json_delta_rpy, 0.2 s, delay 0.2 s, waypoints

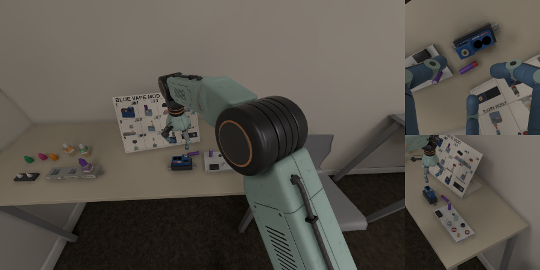R 519 281 1029, 0 -1 -100, 82 58 -1, 58, tips 0 -46 147, 29 17 136, -28 16 134. Camera 57 207 1498, 73 -3 -69, -4 -100 0

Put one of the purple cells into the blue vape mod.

{"arm": {"position": {"x": 0.1, "y": 0.3, "z": -0.7}, "rotation": {"roll": -0.1, "pitch": 0.0, "yaw": 0.8}, "grip": 0.26, "thumb": {"thumb_x": 0.0, "thumb_y": 18.8, "thumb_z": -13.7}, "index": {"index_x": -6.8, "index_y": -4.1, "index_z": -2.7}, "middle": {"middle_x": 5.2, "middle_y": -2.8, "middle_z": -1.8}}}
